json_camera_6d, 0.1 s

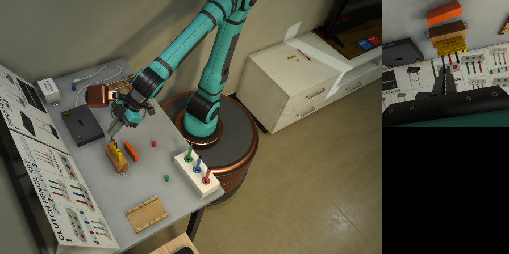R -278 17 1219, -61 72 33, 56 69 -46, 4. Camera 1152, 12 -61 -78
{"arm": {"position": [-0.278, 0.017, 1.219], "rotation": [0.557, 0.099, 0.825, 0.559, 0.690, -0.460], "gripper": 0.004}}

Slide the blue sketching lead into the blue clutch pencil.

{"arm": {"position": [-0.270, -0.016, 1.178], "rotation": [0.557, 0.100, 0.825, 0.558, 0.690, -0.461], "gripper": 0.000}}
